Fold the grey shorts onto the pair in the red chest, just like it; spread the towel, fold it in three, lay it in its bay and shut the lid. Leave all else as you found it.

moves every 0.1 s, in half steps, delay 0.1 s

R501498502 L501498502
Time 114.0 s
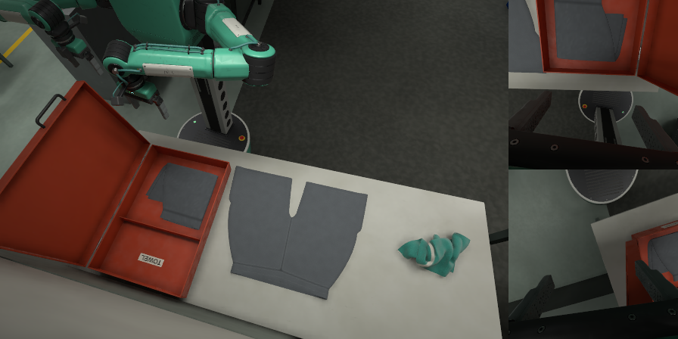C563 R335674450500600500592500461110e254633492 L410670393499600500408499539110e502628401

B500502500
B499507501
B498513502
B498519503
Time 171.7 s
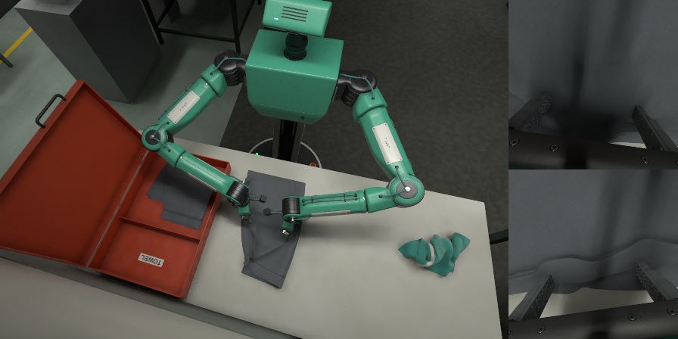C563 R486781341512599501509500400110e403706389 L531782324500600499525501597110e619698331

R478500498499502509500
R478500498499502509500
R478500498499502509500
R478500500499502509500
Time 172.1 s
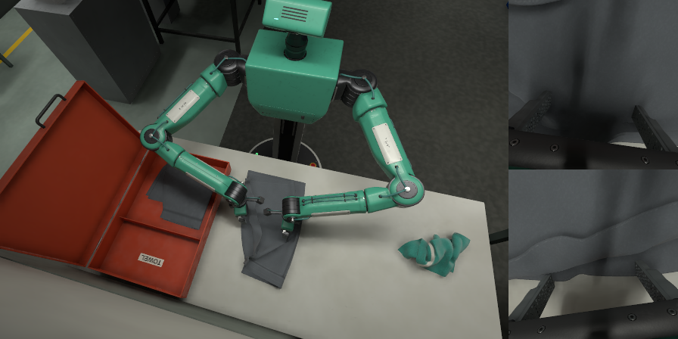C563 R480781340505600501508500400110e402704389 L531782324500600499525501597110e619698331

R478498500498502507500
R480496499500502506500
R480492499500500504500
R480480499499500503500
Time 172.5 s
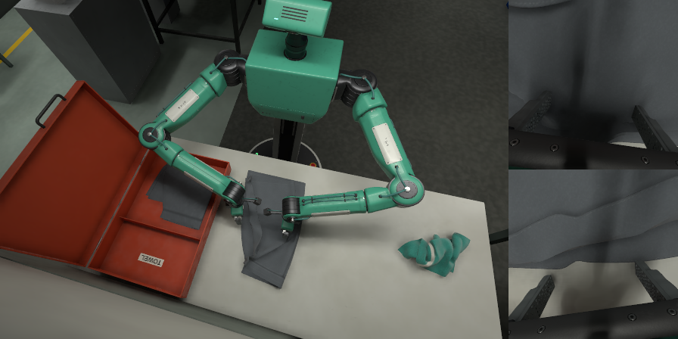C563 R476781340501600501506501400110e401703390 L531782324500600499525501597110e619698331

R482468498 L501504502
R489460498
R496456500
R501450502
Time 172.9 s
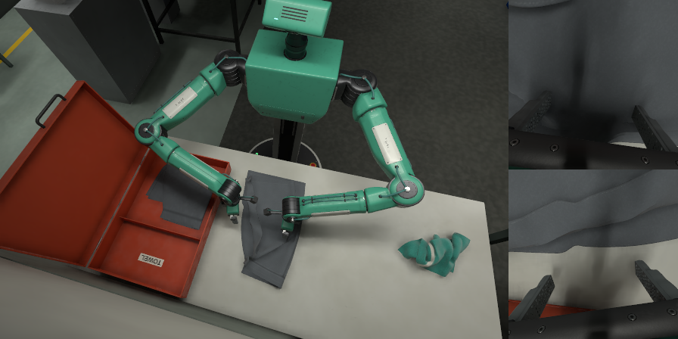C563 R473774339500600500506500400110e399699392 L531782324500600499525501597110e619698331

R505446502e497470497
R509448501
R510454503
R510464503
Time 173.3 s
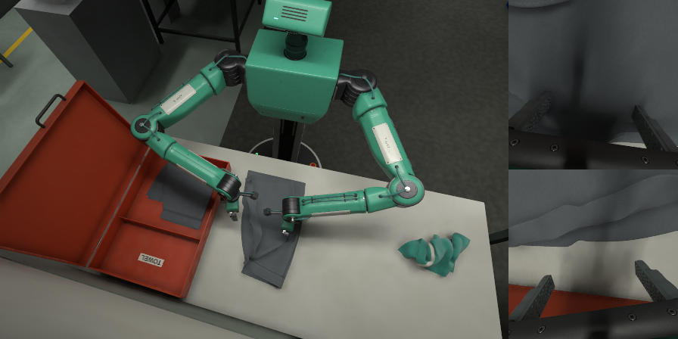C563 R474763339500600500506500400110e398693391 L531782324500600499525501597110e619697331

R507474502
R504486500
R503494501
hold
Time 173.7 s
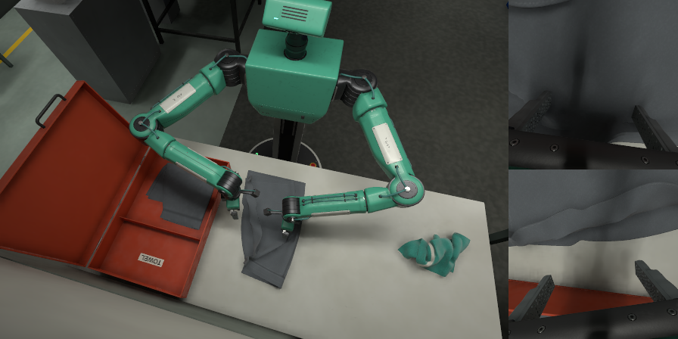C563 R475758340500600500506500400110e398691390 L531782324500600499525501597110e619697331

hold
R497494503500502500500 L501496502
R491488506500504500500 L501486502
R486482508500506500500 L498474501
R483478511500508500500 L498464501500500500497
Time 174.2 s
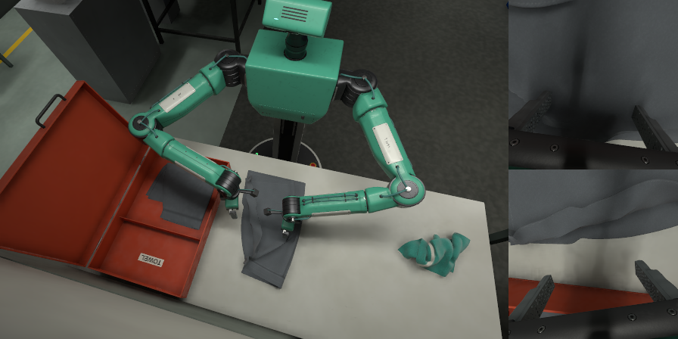C563 R473756340500600500503500400110e397690392 L531779324500600500525500597110e619696331

R478474515500508500500 L496460501
R472472517500510500500 L494460500500500500487
R469472519500512500500 L491466499500496500500
R469474521500512500500 L489474498500490500486
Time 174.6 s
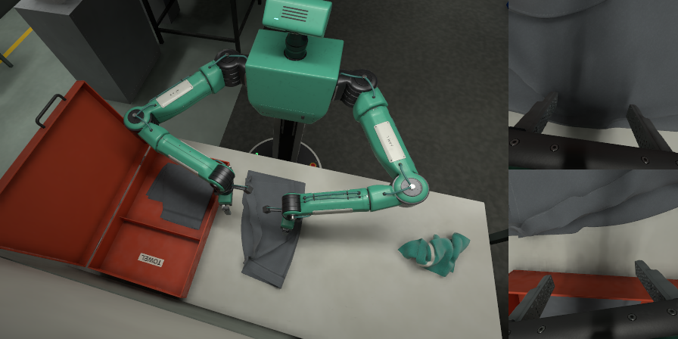C563 R468751343500600500497500400110e393688396 L530772324500600500524500597094e620693330

R469476521500514500500 L483478494500486500500
R468478521501514502500 L477480492500484500487
R466480524501514502500 L472484489500484500500
R469482525500516500500 L468488489500484500486
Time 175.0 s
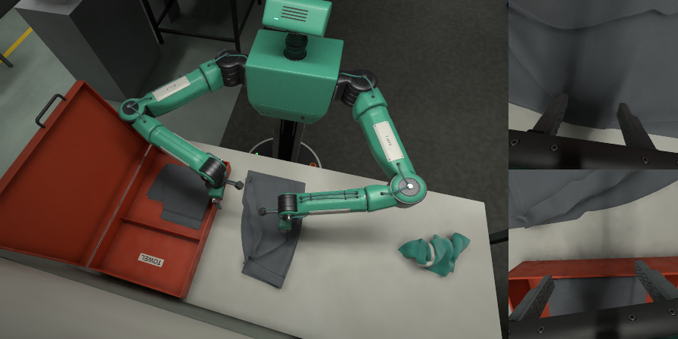C563 R461746347500600500487500401110e388685403 L525767322500600500513500599067e617692329

R473486525500514500500 L468490489500484500500
R478490521500510500500 L472494489500488500487
R483492517500508500500 L480496493500490500500
R489494511500506500500e495492510 L485498495
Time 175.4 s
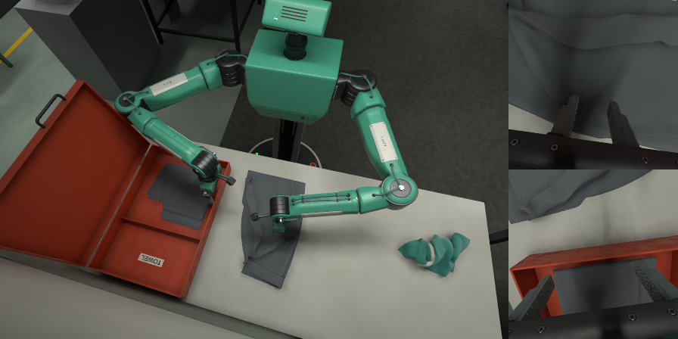C563 R455744352500600500477500403110e384684411 L519766319500600500503500600040e610692328

R496496506 L493498498499498503500
hold
hold
hold
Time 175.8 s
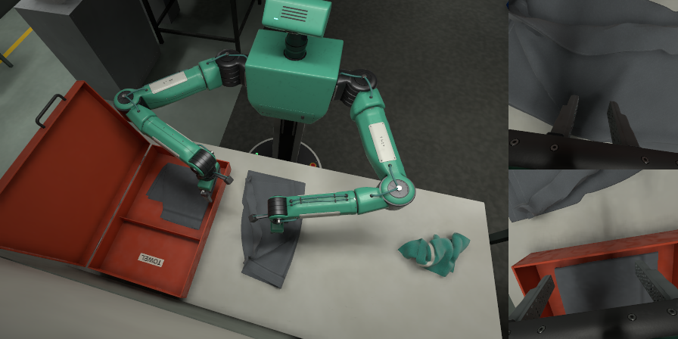C563 R454743353500600500475500403110e383683413 L517766319499600500501500600040e608692328

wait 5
L499504498e497496499
L496510495500500504500
L493514494501500508500
R503498503 L493520492500498511500
